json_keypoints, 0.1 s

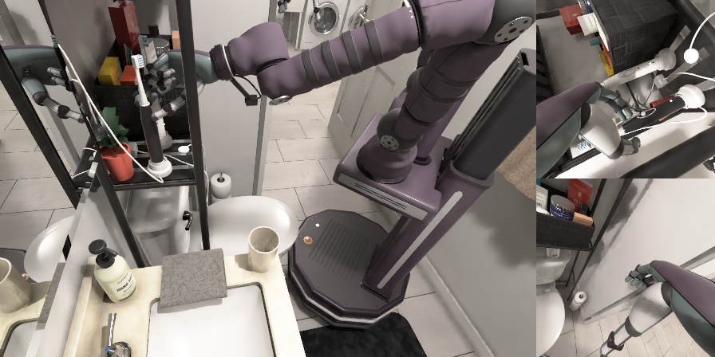R 488 31 1255, 0 0 -100, 100 0 0, 114, tips 15 -24 137, 21 109 141, 4 109 141, -13 110 136, -28 111 118. L 476 640 1181, 16 91 -39, -98 20 8, 39, tips 15 -15 140, 24 -69 140, 6 -69 140, -9 -32 70, -22 -32 63. Camera 57 932 1471, 33 -64 -69, -84 -54 10
{"right": {"points": [488.4, 31.2, 1375.3, 421.2, 31.1, 1255.4, 555.4, 31.2, 1255.2], "thumb": [15.1, -24.4, 137.4], "index": [21.1, 109.2, 140.6], "middle": [3.9, 109.5, 140.5], "ring": [-12.6, 110.0, 135.9], "little": [-28.1, 111.1, 118.2]}, "left": {"points": [456.9, 531.2, 1226.8, 447.2, 646.3, 1182.8, 505.1, 634.2, 1178.3], "thumb": [15.4, -14.6, 139.5], "index": [23.7, -69.0, 140.3], "middle": [5.9, -68.7, 140.1], "ring": [-8.9, -32.3, 70.1], "little": [-22.3, -31.7, 63.0]}}

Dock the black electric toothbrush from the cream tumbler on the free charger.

{"right": {"points": [488.3, 31.1, 1375.3, 421.2, 31.1, 1255.3, 555.4, 31.1, 1255.3]}, "left": {"points": [454.7, 524.2, 1227.3, 445.0, 639.3, 1183.2, 503.0, 627.1, 1178.8], "thumb": [15.8, -13.9, 140.0], "index": [24.0, -69.6, 140.4], "middle": [5.7, -68.2, 139.9], "ring": [-8.9, -32.2, 69.5], "little": [-22.3, -31.7, 63.2]}}
